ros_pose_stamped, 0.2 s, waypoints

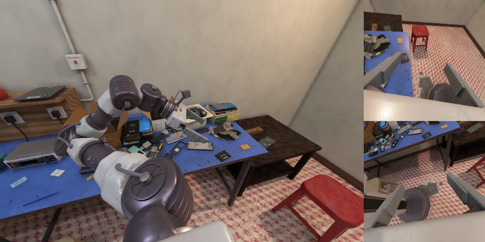R 378 -44 246, -2 76 -65, 100 -1 -3, 104. L 256 445 283, 79 -24 -56, -32 -95 -4, 104. Camera 76 87 579, 22 80 -55, 96 -27 0
right_pose: {position: {x: 0.3781, y: -0.0442, z: 0.2464}, orientation: {x: -0.649, y: -0.635, z: -0.287, w: 0.307}}
right_gripper: {position: 0.1040}
left_pose: {position: {x: 0.2558, y: 0.4454, z: 0.2827}, orientation: {x: 0.869, y: -0.151, z: 0.467, w: 0.060}}
left_gripper: {position: 0.1040}

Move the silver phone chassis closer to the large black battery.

right_pose: {position: {x: 0.3779, y: -0.0442, z: 0.2466}, orientation: {x: -0.649, y: -0.635, z: -0.287, w: 0.307}}
left_pose: {position: {x: 0.2640, y: 0.4605, z: 0.2772}, orientation: {x: 0.873, y: -0.151, z: 0.459, w: 0.059}}
left_gripper: {position: 0.0920}
